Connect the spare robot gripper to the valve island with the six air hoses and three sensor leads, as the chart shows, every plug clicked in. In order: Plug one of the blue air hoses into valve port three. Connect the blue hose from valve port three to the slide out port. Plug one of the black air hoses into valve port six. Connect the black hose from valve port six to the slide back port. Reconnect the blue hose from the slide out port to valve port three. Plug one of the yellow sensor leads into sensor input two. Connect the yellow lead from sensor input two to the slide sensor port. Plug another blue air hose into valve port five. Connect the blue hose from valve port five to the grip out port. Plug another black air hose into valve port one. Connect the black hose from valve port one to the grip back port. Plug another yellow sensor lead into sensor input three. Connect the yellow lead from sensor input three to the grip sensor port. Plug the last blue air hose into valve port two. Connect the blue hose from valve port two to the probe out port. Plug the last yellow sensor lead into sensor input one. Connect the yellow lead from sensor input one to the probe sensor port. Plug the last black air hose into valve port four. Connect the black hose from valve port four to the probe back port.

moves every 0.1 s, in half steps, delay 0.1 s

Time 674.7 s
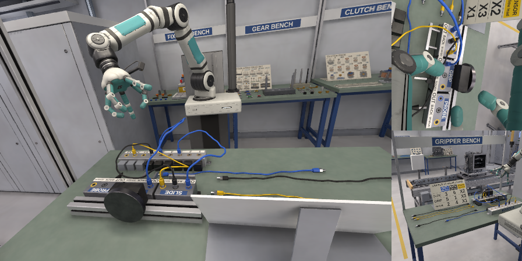C524 R443540392540581457428500431068t500459644i609465633m525534645r475534645l389465631e483464494

R500498503
Ri502499498
hold
Rt500501499i504498496m499500500r501499500l498499498
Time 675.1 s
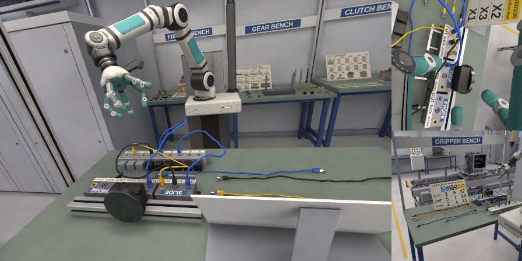C524 R443539393541581458428500430074t500455647i608465633m526536646r473536646l389465631e483464493

R515498504499496504500t500502499
R533496503500488513500t500509498i503499497m495494498r505494498l499499499
R566494502503476525500t500502497i503499497m499498498r501498498l498499498
R596494502505466536500t500503495m498497495r502497495
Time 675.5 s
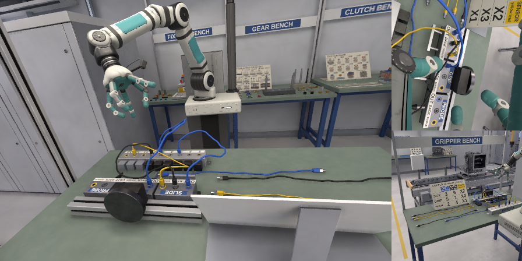C524 R448539393538584461433496426065t500461645i609464632m524534645r476533646l389464631e488462495

R622494504507454543500t500501495m499498495r501498495
R635494504511448546500t500503495m498497494r502497494
R637500501513452540500t500504494m498496494r502497494
R637508498516460532500t500504495m498496494r503497494
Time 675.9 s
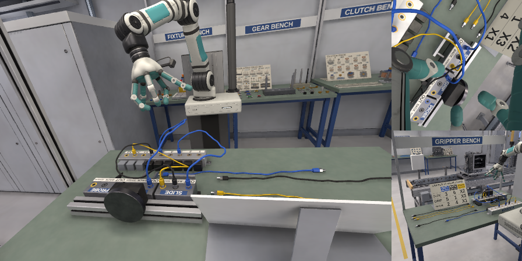C524 R474539393520595477466484407058t500463638i610464632m522530639r478530639l388464630e500458500

R635518494516474522500m497496495r503496495
R633524490512488514500m497496497r503496497
R631530489511496508500t500501498r502496498
R630534488512498507500t500502498m498497499r502497499
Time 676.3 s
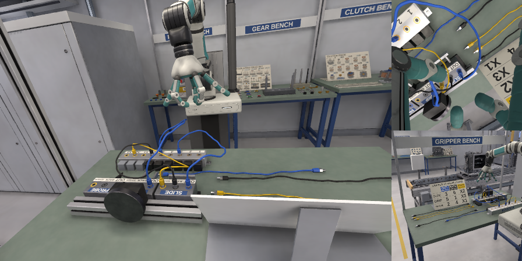C524 R506544391506599490483491402047t500467634i610464632m518525633r482525633l388464630e507459496

R628538487511500506500t500503499m498497500r502497500
R628540487510500507500t500504500m498497500r502497500
R618550489508498506500m498498500
R608564489506496502500t500503500m498498500r502498500
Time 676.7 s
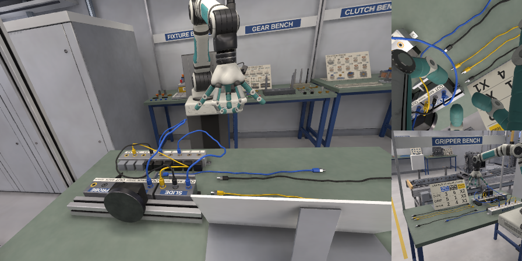C524 R531552388501600498484498401040t500470633i610464632m516522633r484522633l388464630e515463485

R593582490503494500500t500503500
R583598490501492498500t500502499m499499499r501499499
R568608493498492499500t500505498i501500499m498496498r502497498l501500501
R552612494498494499500t500502500i503499497m500499500r500499500l499500499
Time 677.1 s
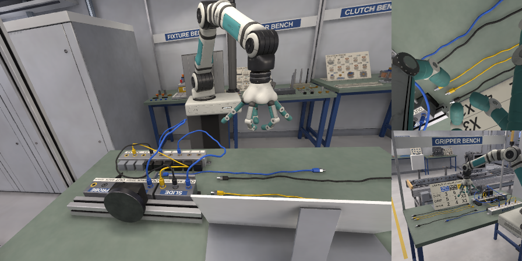C524 R551572385499600501489500401035t500474632i610464632m514520632r486520632l388464630e524471474

R527612498498496499500t500502499i502499498m499498499r501498499l500500499
R506612499500496497500t500500501i504499496m501501501r499501501l499500498
R482606504l497499497
R465598506l496499496
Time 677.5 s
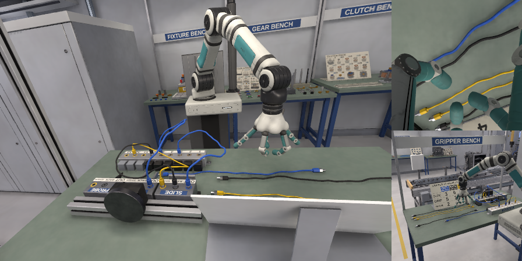C524 R556596385500600501492501400031t500476632i610464632m514519632r486519632l391465633e528479465

R446578509m500501500
R430556510
R417534510l498499498
R414520510
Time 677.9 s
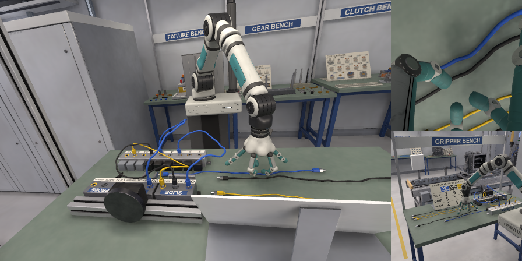C524 R544612386500600500492500400033t500476633i610464632m514520632r485520633l390465632e523482460

R417510510
R423504509l496499496
R431502508
R441500505
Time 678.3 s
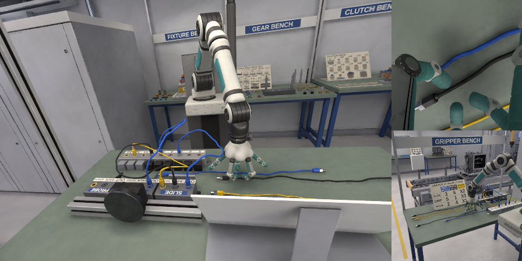C524 R527614388501600500492500400033t500476633i610465632m514520632r485520633l390464631e516481461

R455500506
R471498505
R485498504
hold
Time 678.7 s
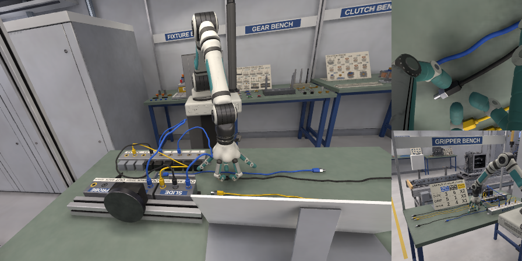C524 R519615389500600500492500400033t500476633i610465632m514520632r485520633l389464631e513480461

hold
R494508501500496500500t500501500i503499497m500499500r501499500l498499498
R492520501500494500500t500501499m499499499r501499499
R494524501500494500500t500504498i501499499m498497498r502497498l500500499
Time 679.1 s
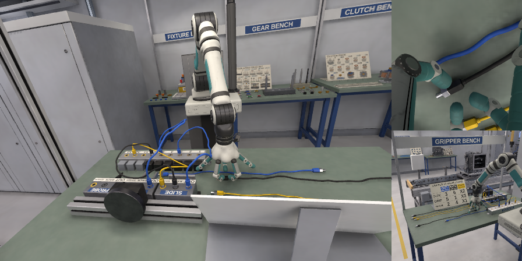C524 R518616389500600500494500400032t500476633i610464632m514519632r486519633l389464631e513481460

R497520500t500501500i503499497m499500500r501500500l498499498
Rt500502499i502499498m499498499r501498499l499500499
R498502503t500499501i503499497m500500501r500500501l496499496
Ri503499497l497499497
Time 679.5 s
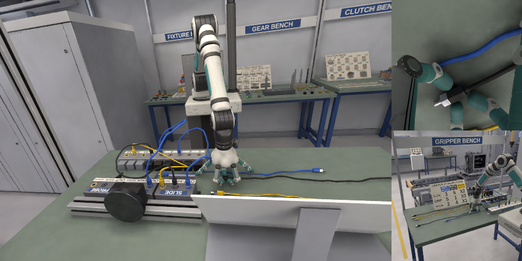C524 R518620388500600500496500400028t500479631i610464631m513518631r487518631l390464632e513483458

hold
Rl496499496
Rl497499497
R497498500
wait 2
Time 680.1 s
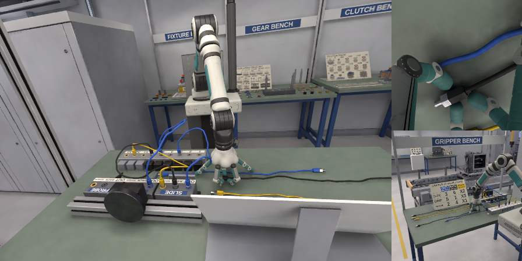C524 R517620388500600500496500400029t500478632i611464631m513518632r487518632l389464631e513483458

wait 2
Rt500501500m499499500r501499500l499499499
Rt500505500m497496500r503496500
hold
Rt500504500m497496500r503496500l499500499
Rt500504500i502500498m497496500r503496500
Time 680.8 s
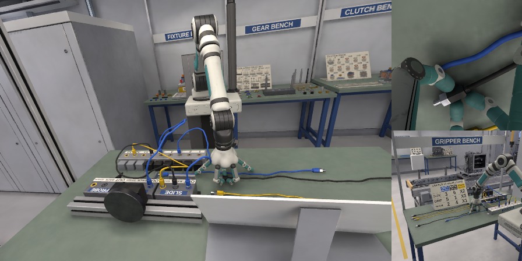C524 R517620388500600500496500400020t500482632i611464631m511515633r490514633l388463630e513483458

Rt500502500m500499500r503496500
Rt500499500m501500500r503496500
Rt500502498i502499498m498497498r501498498
Rt500506496i499500500m496495496r503496496l501500501
Rt500509494i496501503m494493494r504495494l504501504
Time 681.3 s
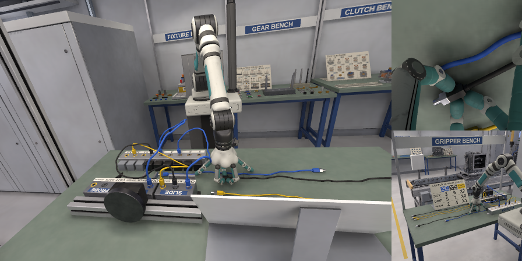C524 R517620388500600500496500400016t500483633i610464632m510513633r492512633l389464631e513483458

Ri494502505m495493495r504494495l507502506
Rt500508495i495501504l507502506
Ri495501504l506502505
Rl506502504
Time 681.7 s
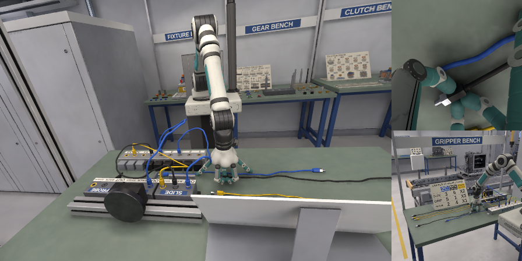C524 R518620388500600500496500400013t500484632i605466636m507512631r493511631l394465635e513483458

Ri495501503
R499498502
hold
Ri494502504l502501502
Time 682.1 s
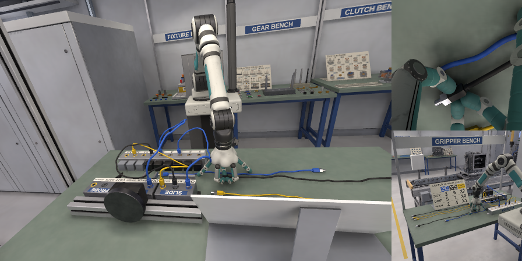C524 R517619388500600501496501400013t500485632i602466638m507512631r493511632l399467639e513483458

hold
Rt500506496i496502503m498495497r502495497l499500500
Rt500503499i498501501m499498499r501498499l501500500
Rt500499500i501500500m501500500r500500499
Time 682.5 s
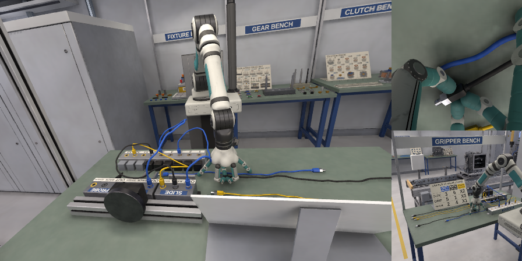C524 R518619388500600501496501400013t500484632i602466638m507512631r493512632l398467638e513483458

Rr500501500l503501502
Rt500499499m501501500r499501500l501501501
Rr499501500
Rt500498500i498501501m501502500r498502500
